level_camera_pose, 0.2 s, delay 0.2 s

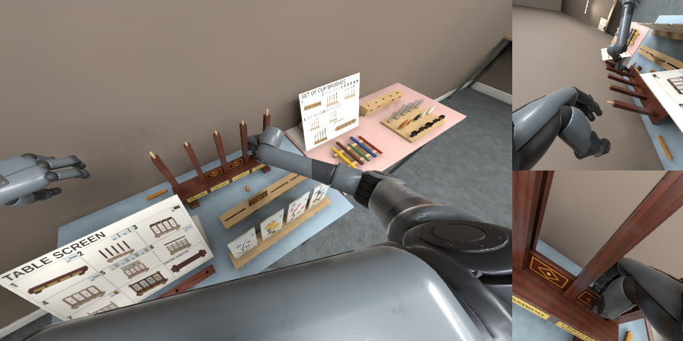R -13 621 536, -4 100 3, -46 -5 89, 10, tips 16 34 124, 25 60 125, 6 60 124, -14 43 57. L -417 323 195, -22 82 53, -72 23 -66, 44, tips 16 -16 123, 26 -77 125, 6 -77 125, -13 -41 67. Base. Head -12 55. Camera 722, 0 82 57, 100 0 0
R497655384496600503454495589010t500500500i500500500m500500500r500500500 L396581299478582553428523434044t500500500i500500500m500500500r500500500 B500500500 E500500

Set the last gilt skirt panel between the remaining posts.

R497655384496600503454495589020t501494500i501505499m500505500r500498508 Li501500500
